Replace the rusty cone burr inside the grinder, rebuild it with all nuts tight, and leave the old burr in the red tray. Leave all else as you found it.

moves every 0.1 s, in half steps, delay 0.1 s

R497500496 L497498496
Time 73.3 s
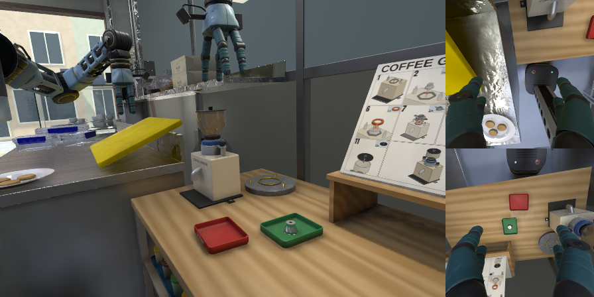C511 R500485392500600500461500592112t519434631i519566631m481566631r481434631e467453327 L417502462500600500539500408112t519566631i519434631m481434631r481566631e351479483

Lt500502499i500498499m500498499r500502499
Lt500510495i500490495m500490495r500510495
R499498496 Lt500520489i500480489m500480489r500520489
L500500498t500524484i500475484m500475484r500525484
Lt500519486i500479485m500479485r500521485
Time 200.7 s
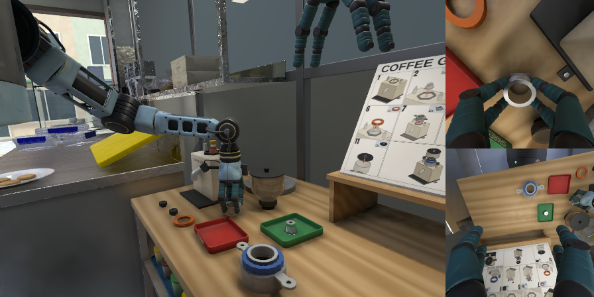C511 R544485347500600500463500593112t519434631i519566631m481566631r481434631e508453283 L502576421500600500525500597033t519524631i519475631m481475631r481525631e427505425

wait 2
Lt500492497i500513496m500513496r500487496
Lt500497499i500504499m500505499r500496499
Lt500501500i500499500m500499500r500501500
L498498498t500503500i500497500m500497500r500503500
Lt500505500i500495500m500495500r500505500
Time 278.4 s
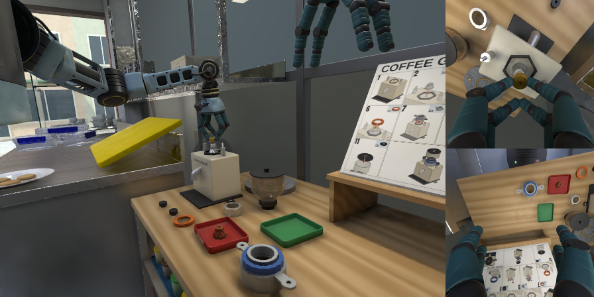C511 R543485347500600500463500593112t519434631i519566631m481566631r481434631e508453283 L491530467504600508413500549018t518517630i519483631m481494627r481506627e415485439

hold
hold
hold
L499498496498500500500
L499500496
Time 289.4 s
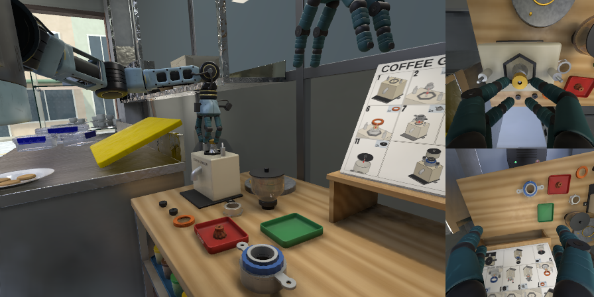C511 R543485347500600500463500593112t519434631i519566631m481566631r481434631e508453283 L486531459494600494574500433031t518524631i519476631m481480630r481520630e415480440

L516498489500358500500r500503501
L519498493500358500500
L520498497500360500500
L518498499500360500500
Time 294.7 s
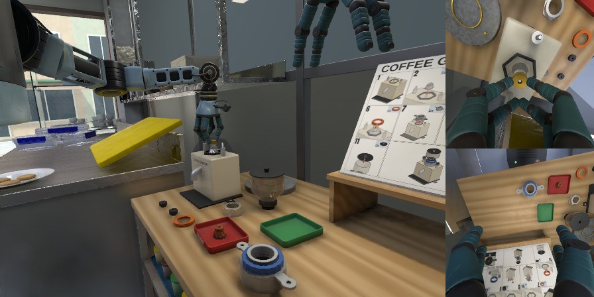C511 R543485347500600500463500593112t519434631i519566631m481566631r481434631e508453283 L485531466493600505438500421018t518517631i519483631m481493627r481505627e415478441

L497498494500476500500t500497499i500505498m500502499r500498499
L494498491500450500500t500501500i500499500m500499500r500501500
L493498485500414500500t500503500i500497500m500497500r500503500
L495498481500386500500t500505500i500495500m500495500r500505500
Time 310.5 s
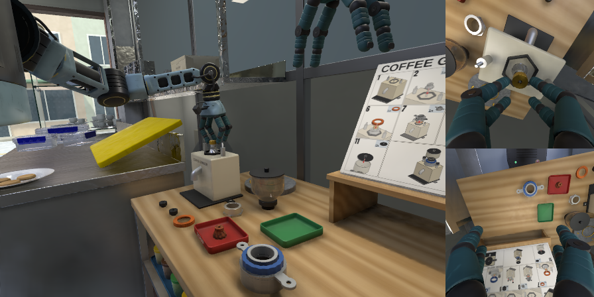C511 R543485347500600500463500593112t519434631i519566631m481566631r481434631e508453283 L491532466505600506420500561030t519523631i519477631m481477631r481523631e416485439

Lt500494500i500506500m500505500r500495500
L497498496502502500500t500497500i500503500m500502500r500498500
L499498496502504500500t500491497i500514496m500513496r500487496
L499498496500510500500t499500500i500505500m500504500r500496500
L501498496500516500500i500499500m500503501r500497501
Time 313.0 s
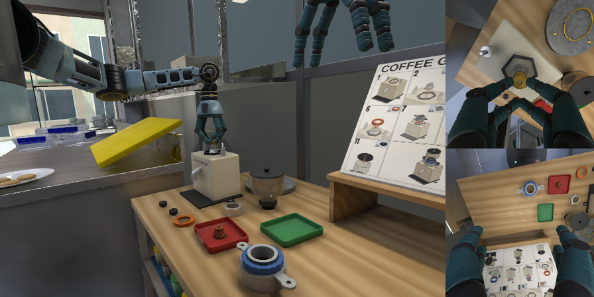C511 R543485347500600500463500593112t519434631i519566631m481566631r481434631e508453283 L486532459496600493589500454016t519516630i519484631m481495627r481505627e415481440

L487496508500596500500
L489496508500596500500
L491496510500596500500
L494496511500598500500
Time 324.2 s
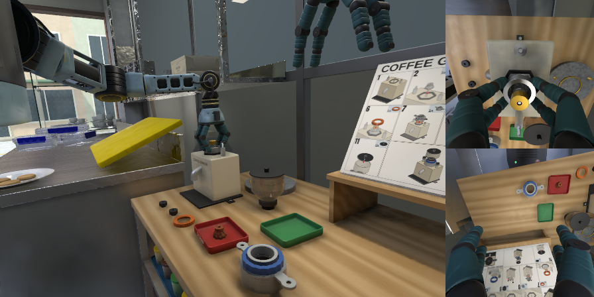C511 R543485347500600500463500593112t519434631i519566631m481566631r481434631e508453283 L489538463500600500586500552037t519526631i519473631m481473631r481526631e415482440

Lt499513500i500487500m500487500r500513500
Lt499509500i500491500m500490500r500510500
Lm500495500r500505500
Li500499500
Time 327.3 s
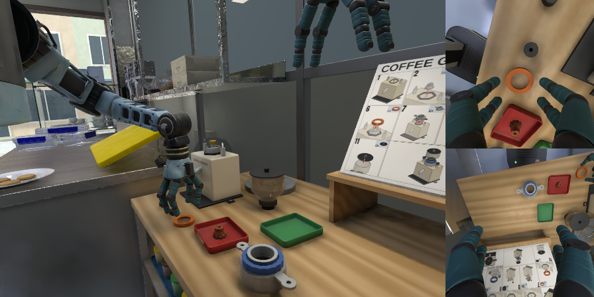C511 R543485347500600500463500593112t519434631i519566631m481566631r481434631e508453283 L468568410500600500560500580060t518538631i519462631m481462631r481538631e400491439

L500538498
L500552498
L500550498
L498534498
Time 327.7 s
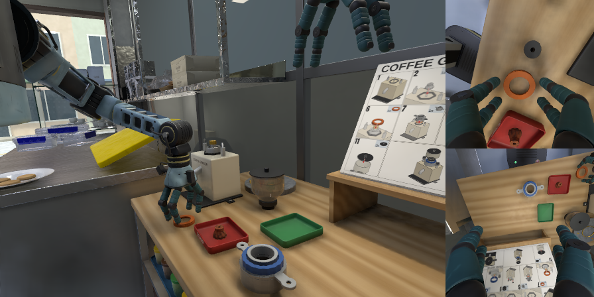C511 R543485347500600500463500593112t519434631i519566631m481566631r481434631e508453283 L468576410500600500560500580060t518538631i519462631m481462631r481538631e401495437

hold
hold
hold
Lt500494500i500506500m500506500r500494500
Lt500488500i500512500m500512500r500488500
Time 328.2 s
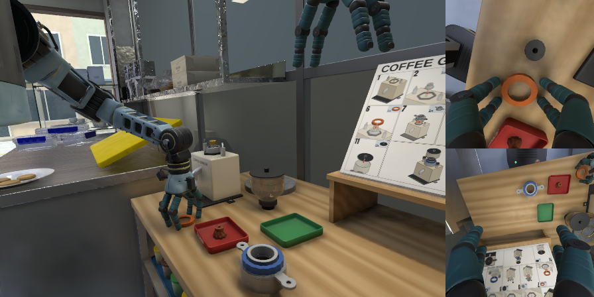C511 R543485347500600500463500593112t519434631i519566631m481566631r481434631e508453283 L468578410500600500560500580059t518537631i519462631m481462631r481537631e401495437

Lt500488500i500512500m500512500r500488500
Lt500490500i500512500m500511500r500489500
Lt500499499i500504499m500504499r500497499
Lt500495499i500510498m500511498r500491498
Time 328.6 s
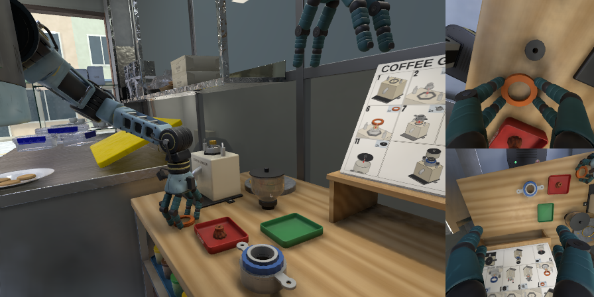C511 R543485347500600500463500593112t519434631i519566631m481566631r481434631e508453283 L468578410500600500560500580044t518530631i519469631m481470631r481529631e401495437

Lt500491498i500516496m500517496r500486496
Lt500490498m500516496
L500496498
L500476498
L500450500500504500500
L504412510500510500500
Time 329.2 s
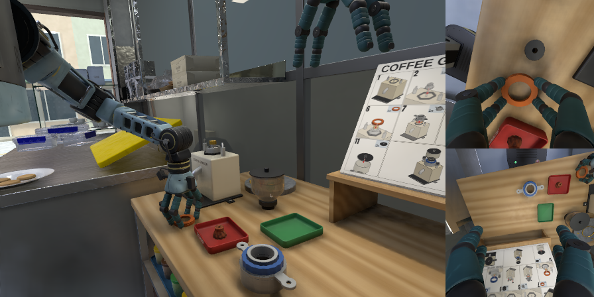C511 R543485347500600500463500593112t519434631i519566631m481566631r481434631e508453283 L468576410500600500560500580043t519529631i519470631m481471631r481529631e401494438

L510380523500516500500
L517362544500520500500e493440521
L524358561500520502500
L531366580500520502500
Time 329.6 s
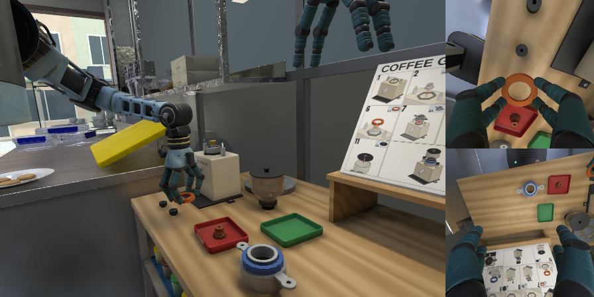C511 R543485347500600500463500593112t519434631i519566631m481566631r481434631e508454283 L470556415501600500567499574043t519529631i519470631m481471631r481529631e398484441

L540374595500520502500
L544386606500518500500
L548394616500516500500
L550404621502516500500
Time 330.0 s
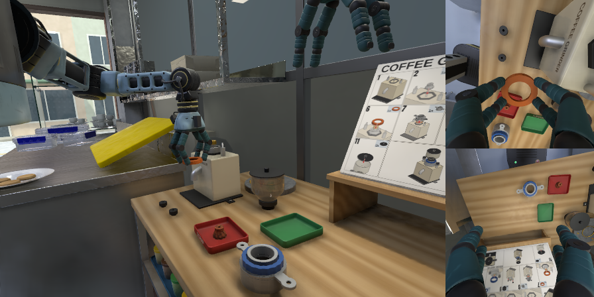C511 R543485347500600500463500593112t519434631i519566631m481566631r481434631e508454283 L476535432500600500575500566043t519529631i519470631m481471631r481529631e401479443

L551412625502516500500
L551432623502518500500
L545456614502518500500
L531502580502518500500
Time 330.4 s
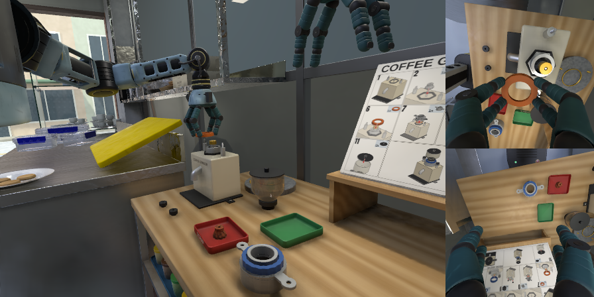C511 R543485347500600500463500593112t519434631i519566631m481566631r481434631e508454283 L485521455500600499582501558043t519529631i519470631m481471631r481529631e412477442

L517542544504514499500
L505562515
L500558502
L498538498
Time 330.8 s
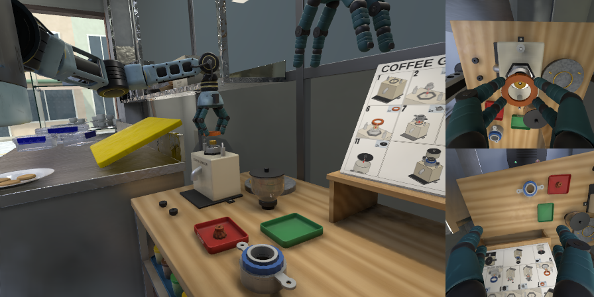C511 R543485347500600500463500593112t519434631i519566631m481566631r481434631e508454283 L489527463500600499586501551043t519529631i519470631m481471631r481529631e415480441

hold
hold
hold
hold
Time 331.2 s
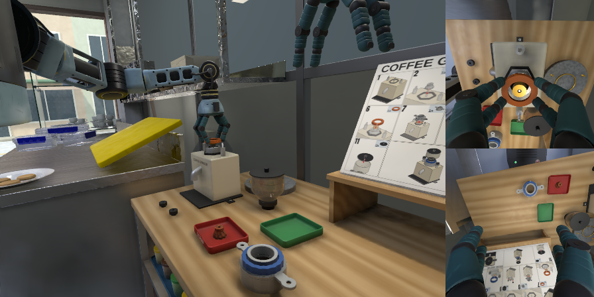C511 R543485347500600500463500593112t519434631i519566631m481566631r481434631e508454283 L489531463500600500586500551043t519529631i519470631m481471631r481529631e415480441

L497502496
L499506496
L499514496
L500520498
L500524498
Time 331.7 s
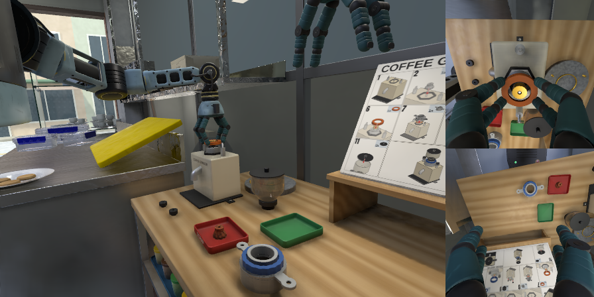C511 R543485347500600500463500593112t519434631i519566631m481566631r481434631e508454283 L489534463500600500586500551043t519529631i519470631m481471631r481529631e415481440

L498520498
L497512496
hold
hold
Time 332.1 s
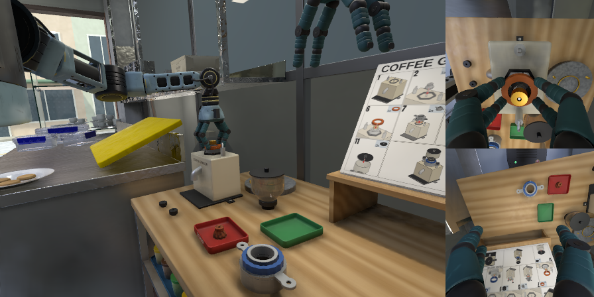C511 R543485347500600500463500593112t519434631i519566631m481566631r481434631e508454283 L489536463500600500586500551043t519529631i519470631m481471631r481529631e415482440

hold
Lt500496499i500507499m500507499r500493499
Lt500501500i500501500m500501500r500501500
Lt500502500i500498500m500498500r500502500
Lt500504500i500496500m500496500r500504500
Lt500510500i500489500m500489500r500510500
Lt500525499i500476499m500475499r500525499
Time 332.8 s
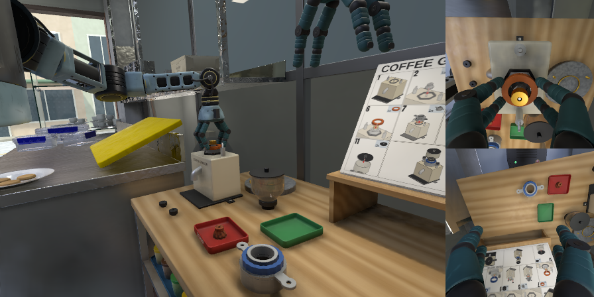C511 R543485347500600500463500593112t519434631i519566631m481566631r481434631e508454283 L489536463500600500586500551052t519534631i519466631m481466631r481533631e415482440

Lt500521500i500479500m500478500r500522500
Lt500513500i500486500m500485500r500515500
Lm500495500
hold
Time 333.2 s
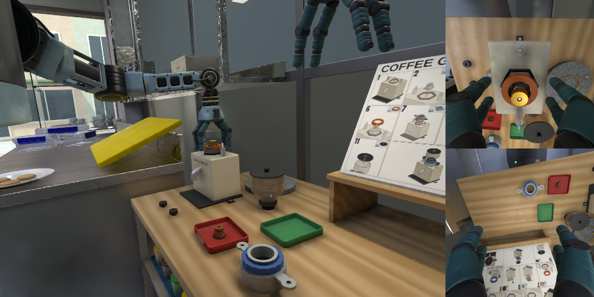C511 R543485347500600500463500593112t519434631i519566631m481566631r481434631e508454283 L489536463500600500586500551092t519554631i519446631m481446631r481554631e415482440

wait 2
L500488498
L500466498
L497440494
L496420490
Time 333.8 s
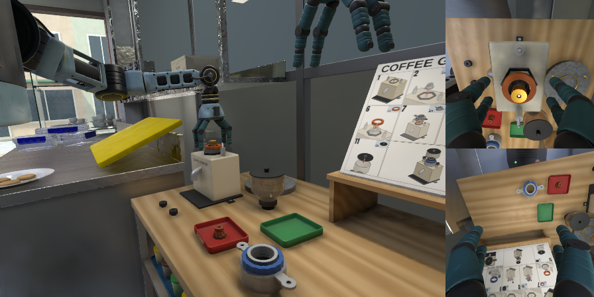C511 R544485347500600500463500593112t519434631i519566631m481566631r481434631e508454283 L489530463500600500586500551092t519554631i519446631m481446631r481554631e415480440

L488424465
L475446423
L462480383
L454510358
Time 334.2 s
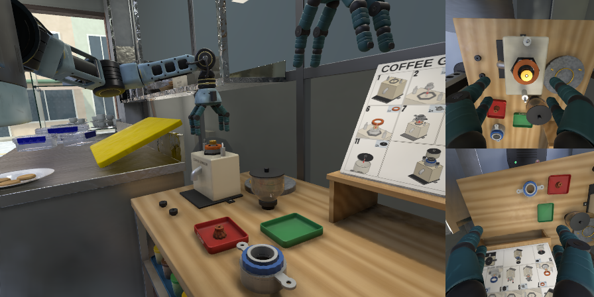C511 R543485347500600500463500593112t519434631i519566631m481566631r481434631e508454283 L485522449501600502586499551092t519554631i519446631m481446631r481554631e410478442

L453532348
L454544343
L464550342
L474552342
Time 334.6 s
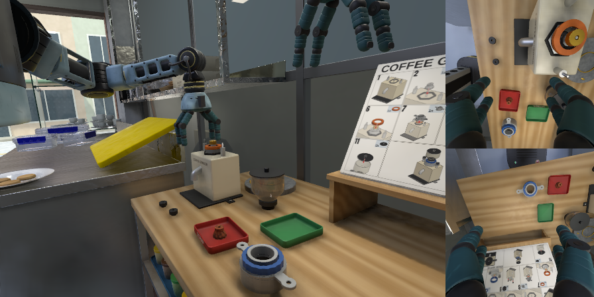C511 R543485347500600500463500593112t519434631i519566631m481566631r481434631e508454283 L478529423501600502586498551092t519554631i519446631m481446631r481554631e404480442

L492554341e548540484
L508556341e571550474
L527556344
L544556349
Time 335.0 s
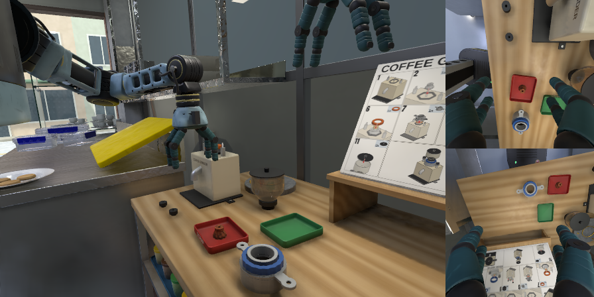C511 R543485347500600500463500593112t519434631i519566631m481566631r481434631e508453283 L479538399500600501586499551092t519554631i519446631m481446631r481554631e414488438

L561552356
L577552364
L588550370
L597550375
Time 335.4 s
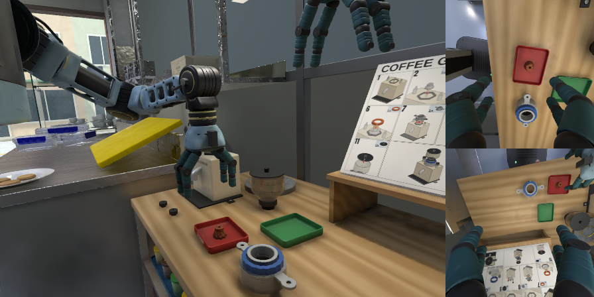C511 R544485347500600500463500593112t519434631i519566631m481566631r481434631e508453283 L492547376499600501586501551092t519554631i519446631m481446631r481554631e435498425

L600548380
L597550387
L581548403
L558546432
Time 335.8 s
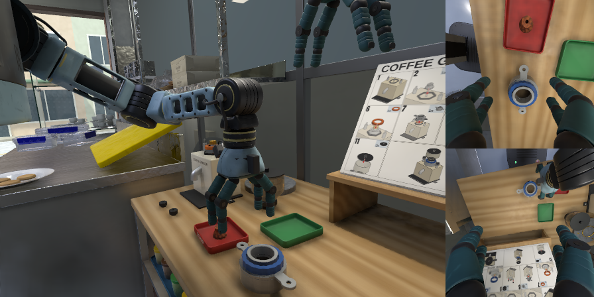C511 R544485347500600500463500593112t519434631i519566631m481566631r481434631e508453283 L509556356498600501586501551092t519554631i519446631m481446631r481554631e451501404

L532534460
hold
hold
hold
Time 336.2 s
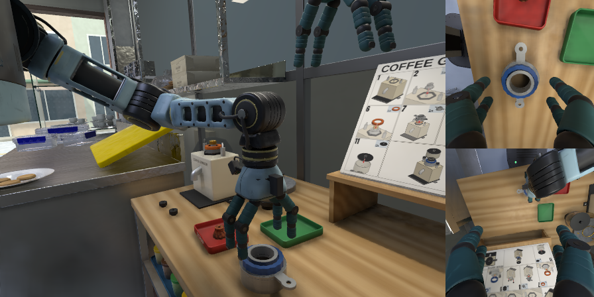C511 R544485347500600500463500593112t519434631i519566631m481566631r481434631e508453283 L514561351500600501586500551092t519554631i519446631m481446631r481554631e454501398

hold
L500500500
hold
hold
hold
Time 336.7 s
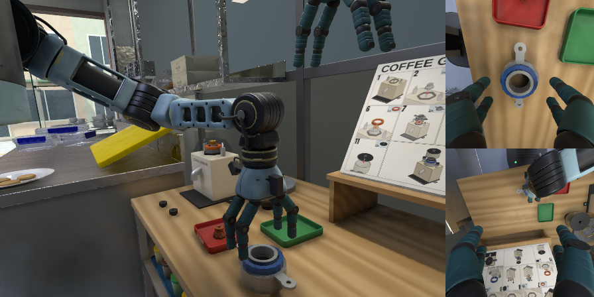C511 R544485347500600500463500593112t519434631i519566631m481566631r481434631e508453283 L514561351500600500586500551092t519554631i519446631m481446631r481554631e454501398

hold
hold
L496500503
hold
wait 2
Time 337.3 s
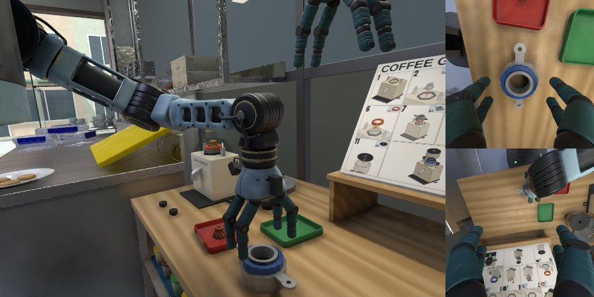C511 R544485347500600500463500593112t519434631i519566631m481566631r481434631e508453283 L514561351500600500586500551092t519554631i519446631m481446631r481554631e453501398

L498514500
L498530500500502500500
L498550500
L498560500
L496560501
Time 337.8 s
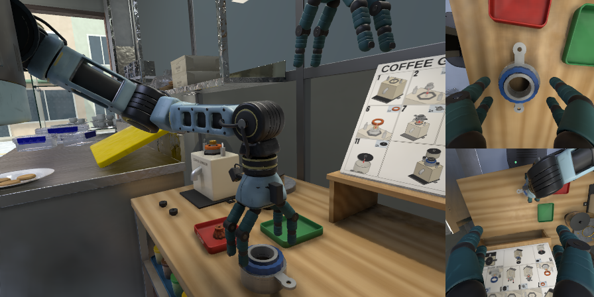C511 R544485347500600500463500593112t519434631i519566631m481566631r481434631e508453283 L514567351500600500586500551092t519554631i519446631m481446631r481554631e453503396

L496548501
L496528499
hold
L498502500
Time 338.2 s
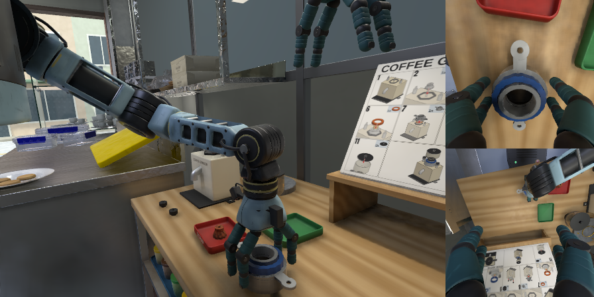C511 R544485347500600500463500593112t519434631i519566631m481566631r481434631e508453283 L513575351500600500586500550092t519554631i519446631m481446631r481554631e452505395

hold
hold
Lt500488500i500511500m500512500r500489500
hold
Lt500488500i500511500m500511500r500489500
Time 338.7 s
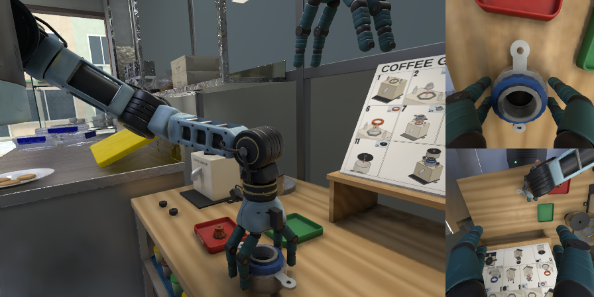C511 R544485347500600500463500593112t519434631i519566631m481566631r481434631e508453283 L513575351500600500586500550075t519545631i519454631m481454631r481547631e452505395

Lt499500500i500510500m500503500r500490500
Lt500494500i500508500m500509500r500492500
Lt500487499i500518499m500520499r500483499
Lt500481499i500525498m500528498r500474498
Li500525498m500528497
L498486502i500525498
L497468505
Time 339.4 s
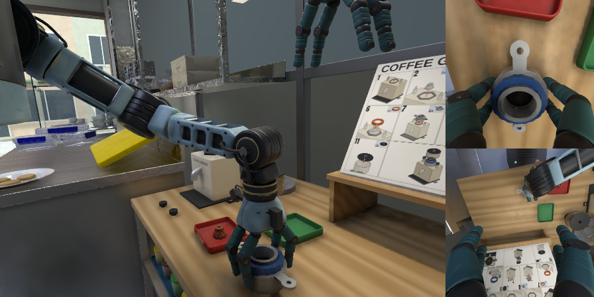C511 R544485347500600500463500593112t519434631i519566631m481566631r481434631e508453283 L513575351500600500586500550071t519543631i519456631m481455631r481544631e452505395

L494440523
L486418553
L480404586498500500500
L474402612
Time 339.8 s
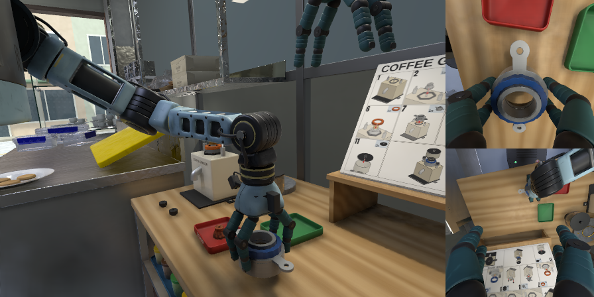C511 R544485347500600500463500593112t519434631i519566631m481566631r481434631e508453283 L512563359501600500586499550071t519543631i519456631m481455631r481544631e450502405

L470408627
L469414633
L468418637
L468420637
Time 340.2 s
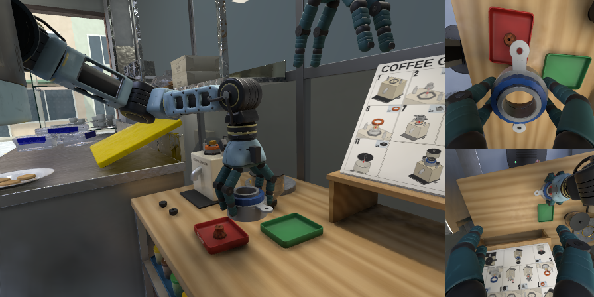C511 R544485347500600500463500593112t519434631i519566631m481566631r481434631e508453283 L507548381501600499586499550071t519543631i519456631m481455631r481544631e441495422

L468420637
L468422637
L470420639
L470420637
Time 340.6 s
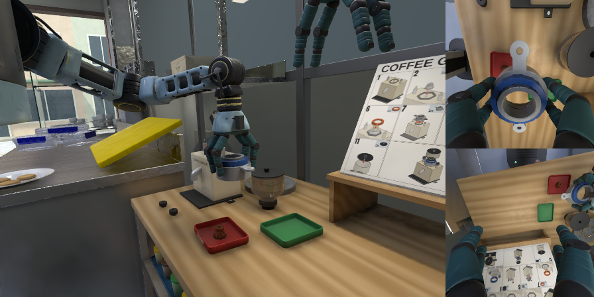C511 R544485347500600500463500593112t519434631i519566631m481566631r481434631e508453283 L502536403501600499586500550071t519543631i519456631m481455631r481544631e430487433

L468422637
L468424637
L468426639
L469430641
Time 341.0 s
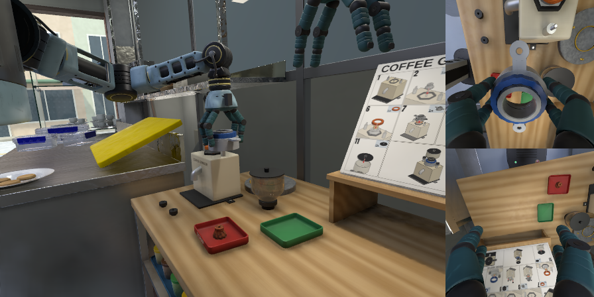C511 R543485347500600500463500593112t519434631i519566631m481566631r481434631e508453283 L496521430500600499587500550071t519543631i519456631m481455631r481544631e421480439

L467440643502498500500
L466452648
L469484631
L476524601
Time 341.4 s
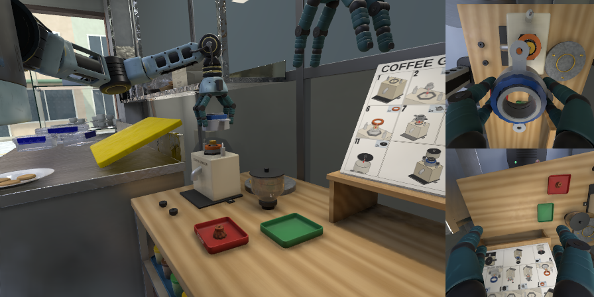C511 R543485347500600500463500593112t519434631i519566631m481566631r481434631e508453283 L491513455500600499586500551071t519543631i519456631m481455631r481544631e417475441

L484558561
L491574530
L495574509
L496566499
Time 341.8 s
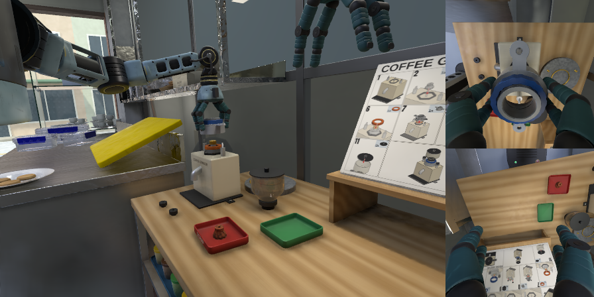C511 R544485347500600500463500593112t519434631i519566631m481566631r481434631e508453283 L489523463500600499586500551071t519543631i519456631m481455631r481544631e415477441

L497548496
hold
hold
hold
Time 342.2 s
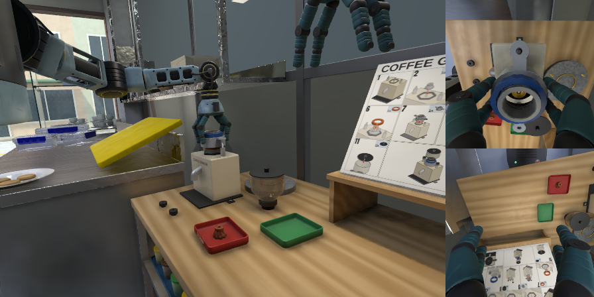C511 R543485347500600500463500593112t519434631i519566631m481566631r481434631e508453283 L489531464500600500586500551071t519543631i519456631m481455631r481544631e415479441

hold
hold
hold
L499496494
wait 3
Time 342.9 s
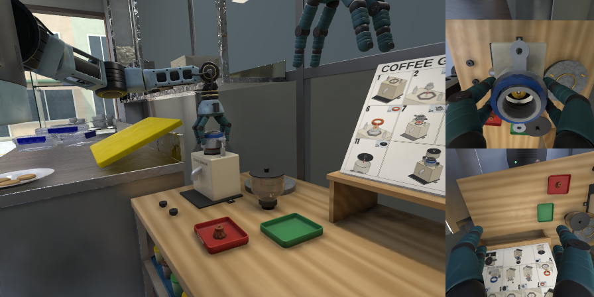C511 R543485347500600500463500593112t519434631i519566631m481566631r481434631e508453283 L489531463500600500586500551071t519543631i519456631m481455631r481544631e415479441

hold
L497498496
L497500496
L495504497
L497508496
L497510496
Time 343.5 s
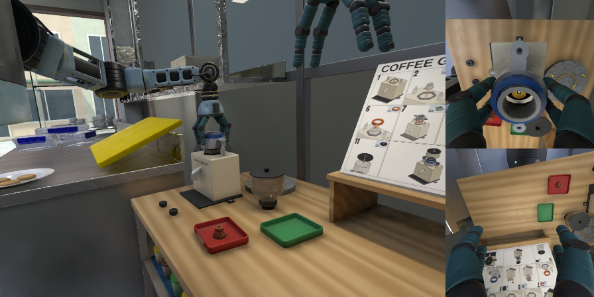C511 R543485347500600500463500593112t519434631i519566631m481566631r481434631e508453283 L488532463500600500586500551071t519543631i519456631m481455631r481544631e414480441

L497510496
L498510498
L498510498
L497510496
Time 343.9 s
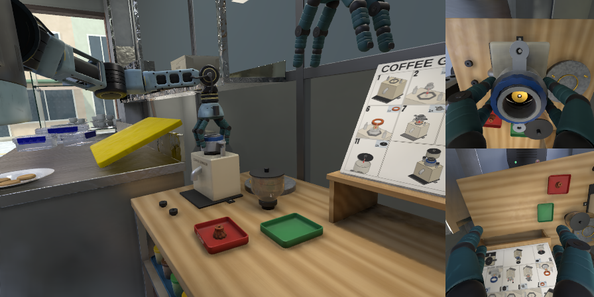C511 R543485347500600500463500593112t519434631i519566631m481566631r481434631e508453283 L488534463500600500586500551071t519543631i519456631m481455631r481544631e414480441

L497510496
L499510496
L500506498
L499502496
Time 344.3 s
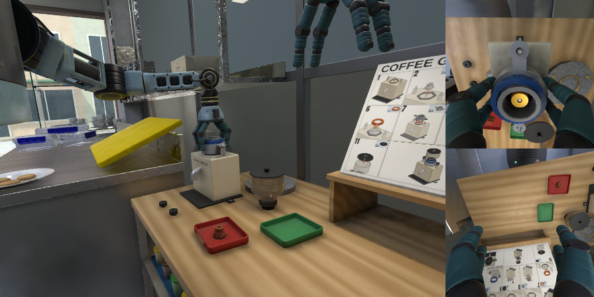C511 R543485347500600500463500593112t519434631i519566631m481566631r481434631e508453283 L488537463500600500586500551071t519543631i519456631m481455631r481544631e415481440

hold
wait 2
L498498498t500490500i500515500m500517500r500485500
Lt500498500i500503500m500503500r500497500
Lt500502500i500498500m500498500r500502500
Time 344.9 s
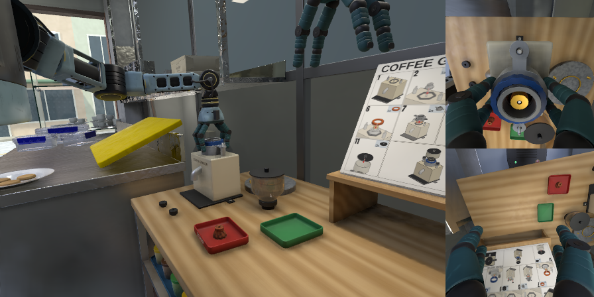C511 R543485347500600500463500593112t519434631i519566631m481566631r481434631e508453283 L488537463500600500586500551075t519545631i519454631m481453631r481546631e415481440

Lt500504500i500496500m500496500r500504500
Lt500507500i500495500m500495500r500505500
Lt499507500i500495500m500495500r500506500
Lt499504500i500498500m500499500r500502500
Lt499500500
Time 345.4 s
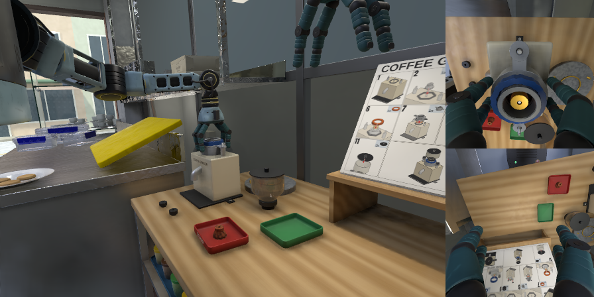C511 R543485347500600500463500593112t519434631i519566631m481566631r481434631e508453283 L488537463500600500586500551085t519551631i519450631m481449631r481551631e415481440

L497488496t500499500
L497462496
L499438496
L499426496
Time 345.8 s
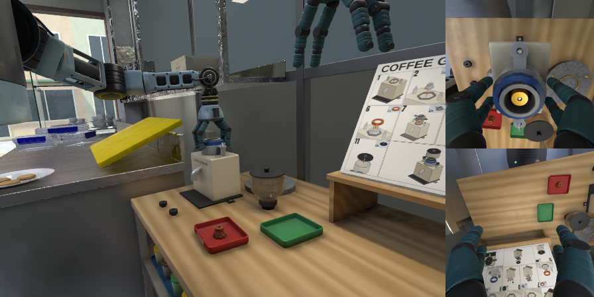C511 R543485347500600500463500593112t519434631i519566631m481566631r481434631e508453283 L488532463501600500586500551084t519550631i519450631m481450631r481550631e414480441

L499434496
L500456498
hold
hold
